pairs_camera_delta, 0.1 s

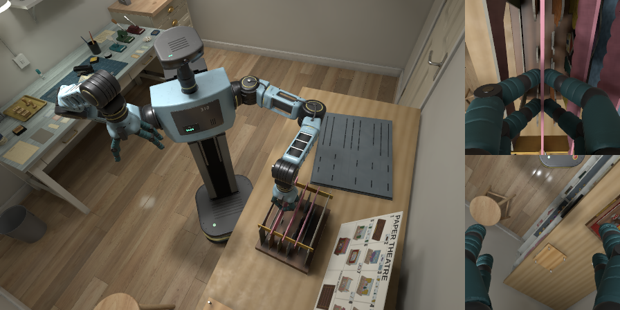R -280 -23 813, 13 60 79, 96 -28 5, 112, tips 19 -66 131, 19 66 131, -19 66 131, -19 -66 131. L 197 184 1025, 14 60 79, 86 32 -40, 0, tips 19 7 131, 19 -7 131, -19 -6 131, -19 7 130. Base. Camera 1162, -13 -60 -79

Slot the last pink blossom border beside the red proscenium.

R: position x=+0 y=+0 z=+0 rotation rx=+0.0 ry=-0.1 rz=+0.1 index index_x=+0 index_y=+0 index_z=+0 middle middle_x=+0 middle_y=+0 middle_z=+0 | L: position x=+1 y=+5 z=+7 rotation rx=+0.0 ry=+0.0 rz=+0.0 thumb thumb_x=+0 thumb_y=-15 thumb_z=-7 index index_x=+0 index_y=+22 index_z=-12 middle middle_x=+0 middle_y=+21 middle_z=-11 ring ring_x=+0 ring_y=-21 ring_z=-12 | base forward=+0 left=+0 turn_left=+0.0
